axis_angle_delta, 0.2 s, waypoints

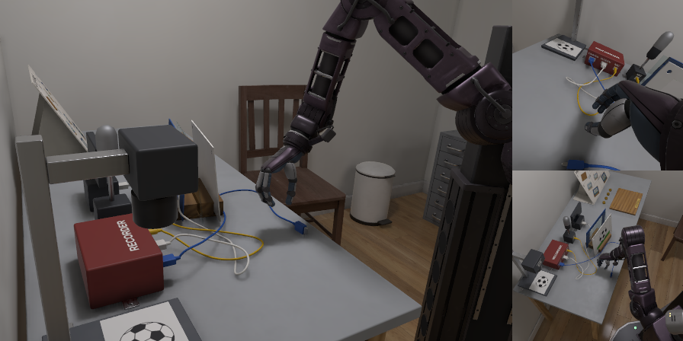R 44 -525 89, 27 15 -95, 46 -89 -1, 25, tips 13 21 105, 17 58 105, 3 58 105, -10 59 102, -23 60 92. Base. Camera 835 -462 445, -93 -14 -35, -16 99 4

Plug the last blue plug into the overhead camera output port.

position: -3.6 2.6 -2.0; rotation: -0.35 -0.19 0.92 13.3; gripper: 2.6; thumb: 0.0 0.0 0.0; index: 0.0 0.0 0.0; middle: 0.0 0.0 0.1; ring: 0.0 0.0 0.0; little: 0.0 0.0 0.0
base: 0.0 0.0 0.0
